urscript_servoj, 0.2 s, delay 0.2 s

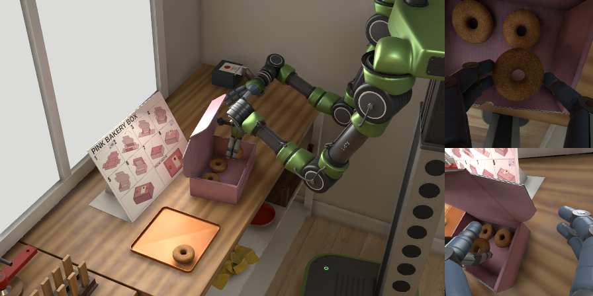R joints 22 8 100 81 -97 54, 610 -214 201, 71 49 -52, 36 -87 -33, 99, tips 0 -59 146, 12 58 147, -12 58 147. L joints -25 17 93 32 -84 115, 553 -58 105, 17 -1 -99, -1 -100 0, 61, tips 0 39 146, 12 -38 147, -12 -39 147. Torso joints 627. Base. Camera 163 1589 1414, 20 -77 -61, -97 -26 0
servoj([0.3913, 0.1418, 1.7469, 1.4164, -1.6962, 0.9341]) # right
rq_move(54) # right
set_thumb([0.000, -0.059, 0.146]) # right
set_index([0.012, 0.058, 0.147]) # right
set_middle([-0.012, 0.058, 0.147]) # right
servoj([-0.4433, 0.2970, 1.6315, 0.5642, -1.4682, 2.0138]) # left
rq_move(132) # left
set_thumb([0.000, 0.039, 0.146]) # left
set_index([0.012, -0.038, 0.147]) # left
set_middle([-0.012, -0.039, 0.147]) # left
set_torso([0.627])
set_base([0.000, 0.000, 0.0000])

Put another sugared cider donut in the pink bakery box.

servoj([-0.4553, 0.2389, 1.5259, 0.5695, -1.3217, 1.9312]) # left
rq_move(162) # left
set_thumb([0.000, 0.037, 0.146]) # left
set_index([0.012, -0.036, 0.147]) # left
set_middle([-0.012, -0.037, 0.147]) # left
